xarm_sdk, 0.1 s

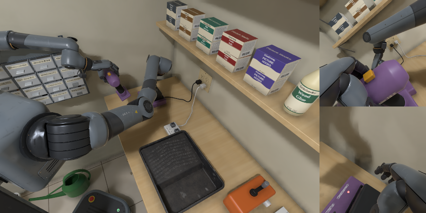R 735 -186 1031, -9 5 -99, 70 71 -3, 96, tips 17 -25 117, 31 120 114, 6 121 116, -19 121 112. L 553 -36 1176, 27 -21 -94, -74 58 -34, 36, tips 17 -15 123, 25 -67 125, 6 -68 124, -15 -72 121. Camera -74 -513 1712, 67 22 -71, 32 -95 1
right.set_servo_cartesian([735.4, -185.5, 1031.3, -178.4, -6.0, 135.1])
right.set_gripper_position(850)
right.move_thumb(16.9, -24.9, 116.7)
right.move_index(30.7, 120.1, 114.2)
right.move_middle(5.6, 120.6, 115.9)
right.move_ring(-19.4, 120.5, 112.2)
left.set_servo_cartesian([553.1, -36.2, 1176.4, -160.2, 0.2, -128.3])
left.set_gripper_position(320)
left.move_thumb(17.1, -14.9, 123.0)
left.move_index(25.4, -67.5, 124.7)
left.move_middle(5.6, -67.6, 124.3)
left.move_ring(-14.8, -71.9, 121.1)

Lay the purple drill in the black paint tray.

right.set_servo_cartesian([716.7, -173.5, 1052.4, -178.3, -14.7, 135.8])
right.move_thumb(16.9, -20.9, 117.7)
right.move_index(30.2, 114.1, 118.7)
right.move_middle(5.6, 116.2, 119.4)
right.move_ring(-19.4, 116.7, 115.1)
left.set_servo_cartesian([551.6, -35.8, 1179.9, -160.1, 0.3, -128.3])
left.set_gripper_position(188)
left.move_thumb(19.5, -43.7, 117.1)
left.move_index(23.6, -48.0, 118.2)
left.move_middle(5.6, -56.0, 118.7)
left.move_ring(-15.8, -69.1, 120.2)
